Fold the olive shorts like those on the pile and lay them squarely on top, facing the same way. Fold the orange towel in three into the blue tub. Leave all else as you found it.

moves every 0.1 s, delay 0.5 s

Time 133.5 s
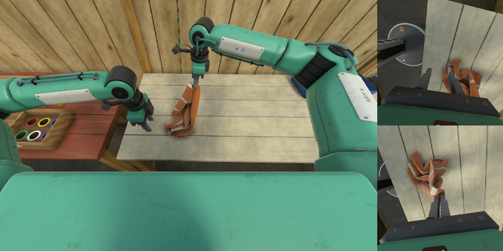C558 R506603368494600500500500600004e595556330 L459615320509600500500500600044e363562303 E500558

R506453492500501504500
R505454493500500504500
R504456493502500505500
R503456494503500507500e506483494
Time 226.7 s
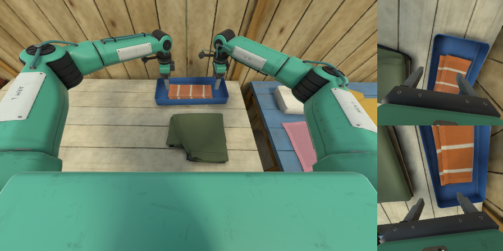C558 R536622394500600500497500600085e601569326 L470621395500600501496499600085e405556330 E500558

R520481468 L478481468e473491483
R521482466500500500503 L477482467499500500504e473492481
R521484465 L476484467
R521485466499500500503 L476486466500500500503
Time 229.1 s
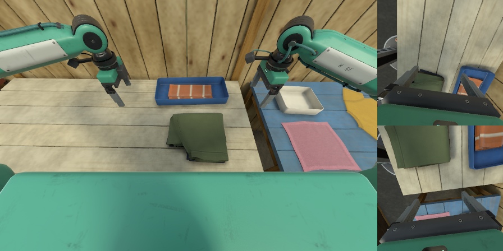C558 R569597344500600500497500600108e645558291 L434596346500600501497499600110e356543294 E500558

hold
hold
hold
hold
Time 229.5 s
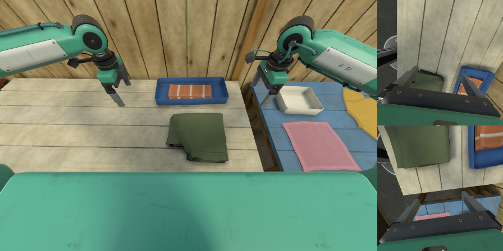C558 R569597344500600500497500600108e645558291 L434596346500600501497499600110e356543294 E500558

hold
hold
hold
hold
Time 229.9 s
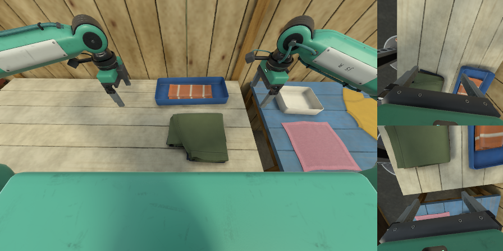C558 R569597344500600500497500600108e645558291 L434596346500600501497499600110e356543294 E500558

done
